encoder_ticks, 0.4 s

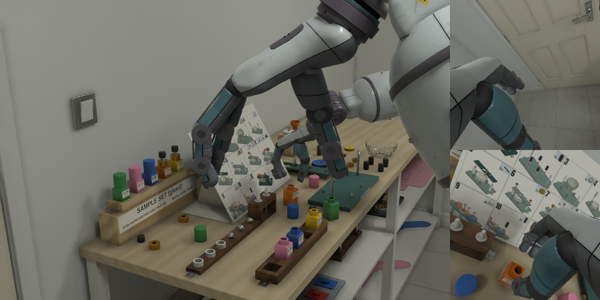R joints 102 98 -79 113 57 -61 63, 589 -658 106, 1 1 -100, 80 -60 0, 49, tips 21 24 153, 33 93 155, 9 93 155. L joints 117 55 -35 99 70 -112 29, 699 397 517, 0 0 -100, -100 0 0, 119, tips 21 14 152, 30 -130 154, 6 -130 154. Torso joints 394. Base. Camera 731 994 733, 4 -95 -31, -100 -3 -3
3203,3165,1148,3338,2696,1355,2768,49,21,24,153,33,93,155,9,93,155,3383,2671,1649,3170,2844,772,2380,119,21,14,152,30,-130,154,6,-130,154,394,0,0,2048

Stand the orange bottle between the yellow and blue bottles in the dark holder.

3198,3157,1146,3332,2680,1343,2790,49,22,23,154,33,93,155,9,93,155,3383,2671,1649,3169,2844,772,2380,119,21,14,152,30,-130,154,6,-130,154,394,0,0,2048
